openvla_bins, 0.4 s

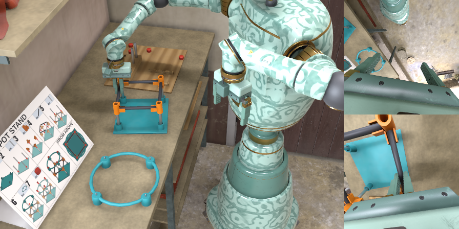R -218 -99 1803, 3 82 57, -100 2 2, 11. L 171 -13 1292, 3 75 66, 57 53 -63, 110. Base. Camera 1228, -4 -75 -66

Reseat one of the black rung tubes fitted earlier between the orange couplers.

128 132 126 128 128 128 1 128 128 128 128 128 128 255 128 128 128
